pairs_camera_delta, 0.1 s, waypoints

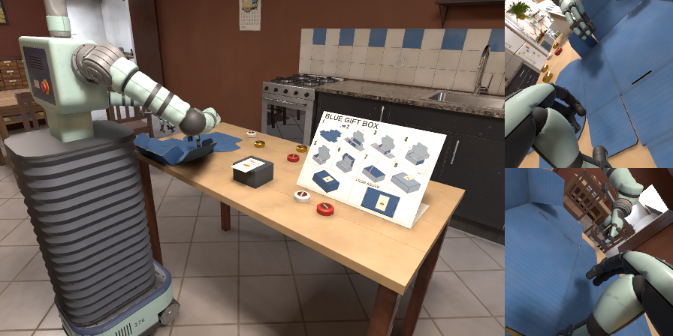R -274 -115 1449, -15 81 57, -60 -53 60, 70, tips 12 -2 104, 18 80 105, 3 81 105. L -449 -187 1649, 10 93 36, -89 -7 45, 29, tips 13 -11 90, 13 -68 92, 5 -37 62. Base. Camera 545, 1 -91 -41

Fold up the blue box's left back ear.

R: position x=+24 y=-6 z=+14 rotation rx=+0.2 ry=-0.2 rz=+0.1 grip=+1 thumb thumb_x=+0 thumb_y=+0 thumb_z=+0 index index_x=+0 index_y=+1 index_z=-1 middle middle_x=+0 middle_y=-1 middle_z=+0 | L: position x=+0 y=+0 z=+1 grip=-1 thumb thumb_x=+0 thumb_y=+0 thumb_z=+0 index index_x=-1 index_y=+1 index_z=+0 middle middle_x=+0 middle_y=+0 middle_z=+0 | base forward=+0 left=+0 turn_left=+0.0
